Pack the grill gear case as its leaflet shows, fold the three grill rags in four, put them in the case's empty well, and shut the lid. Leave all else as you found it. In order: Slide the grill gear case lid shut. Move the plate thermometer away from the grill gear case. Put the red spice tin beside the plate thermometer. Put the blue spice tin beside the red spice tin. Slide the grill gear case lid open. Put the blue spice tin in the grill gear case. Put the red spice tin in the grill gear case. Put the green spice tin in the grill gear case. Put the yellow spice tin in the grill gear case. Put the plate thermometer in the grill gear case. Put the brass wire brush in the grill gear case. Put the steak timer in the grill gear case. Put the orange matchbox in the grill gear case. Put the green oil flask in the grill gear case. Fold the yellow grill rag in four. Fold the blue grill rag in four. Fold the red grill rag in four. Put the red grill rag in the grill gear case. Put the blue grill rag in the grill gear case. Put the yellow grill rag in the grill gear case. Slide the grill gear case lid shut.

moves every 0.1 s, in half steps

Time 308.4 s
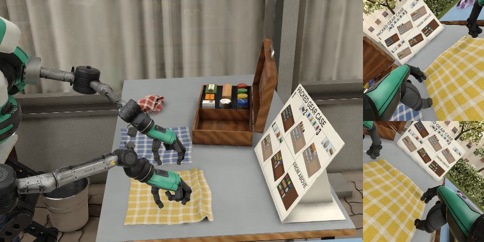C527 R484709519509600502598491517053t515513624i524581625m507581625r490540566l478539560e385655469 L482707577509600499400509504052t515487625i524420625m506420626r490460566l479461559e404660649

R477504500496502516500 L475504497500500517500t500502500i500497500m500498500
R483502500498500512500 L484502498502500511500
L492502499i500499500
R497500501
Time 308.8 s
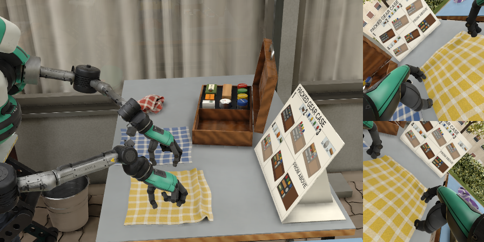C527 R481709519502600500599498517055t515512624i524582625m507582625r490540566l478539560e385655469 L479708577502600500400502504055t514488625i524418625m506418626r490460566l479461559e404659649

L499500502499500502500
hold
L500498500
R500500500i500499500m500499500 L500500500i500501500
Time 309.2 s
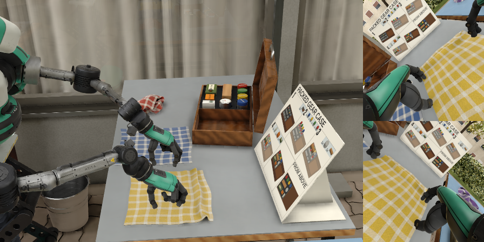C527 R481709519502600500599498517055t515512624i524582625m507582625r490540566l478539560e385655469 L479708577501600500400501504055t514488625i524418625m506418626r490460566l479461559e404659649

R503512499500504500500e504496501 L504510500
R506524496500506500500t500502500i500498500m500498500 L511524500t501498500i500502500m500502500
R508532495500506500500t501505500l501500499 L515534499t501495499m500503499
R508536495500508500500t500502500m500498500l501500500 L516536497t500498500i500502500m500502500
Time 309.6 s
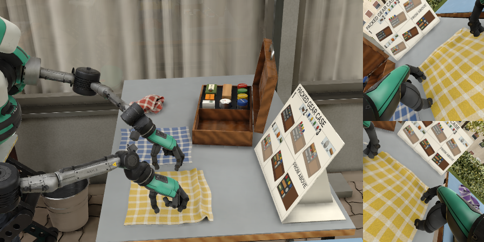C527 R483714519502600500599498513051t515515624i524580625m507580625r490540566l479539559e386655470 L481713577501600500400501504051t515485624i524420625m506420625r490460566l479461559e404661647

R508534496500508500500t500504500i500498500m500498500 L513532499t500497500i500502500m500502500
R505524498t500499500i500499500m500499500 L511524500t500501500i500501500m500500501
R503512499501502498500 L506512500m500500499
L502504501m500499500
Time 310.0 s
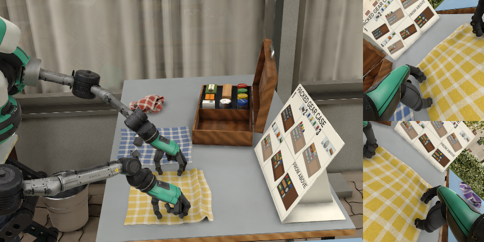C527 R484719518502600501600498510049t515515624i524579625m507579625r490540566l479539560e387657471 L483717576501600500400501504050t515485624i524421625m506421625r490460566l479461559e404663645

hold
hold
R500500500 L500500500
R500504500 L500504500m500501500
R500506500 L500506500
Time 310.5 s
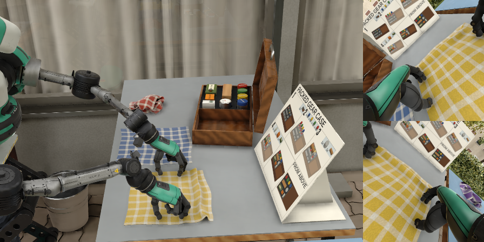C527 R484719518502600500600498510050t515514624i524579625m507579625r490540566l479539560e387657471 L483718576502600500400502504050t515486624i524421625m506420626r490460566l479461559e404663644

R500506500 L500506500
R498508499 L498508499
hold
R500508500t500500501
